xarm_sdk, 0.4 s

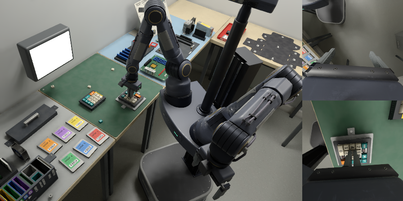R 285 -297 51, 0 0 -100, 53 -85 0, 5. L 327 412 357, 0 0 -100, 0 100 0, 110. Base. Camera 708 623 1054, -37 -60 -71, -90 42 11
right.set_servo_cartesian([285.2, -296.6, 51.2, 180.0, -0.1, 32.1])
right.set_gripper_position(36)
left.set_servo_cartesian([326.6, 412.4, 357.1, -179.9, -0.1, -180.0])
left.set_gripper_position(850)
base.move(0.0, 0.0, 0.0)

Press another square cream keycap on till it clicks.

right.set_servo_cartesian([284.5, -296.7, 43.3, 180.0, -0.1, 32.1])
right.set_gripper_position(57)
left.set_servo_cartesian([326.0, 413.1, 357.1, -179.9, -0.1, -180.0])
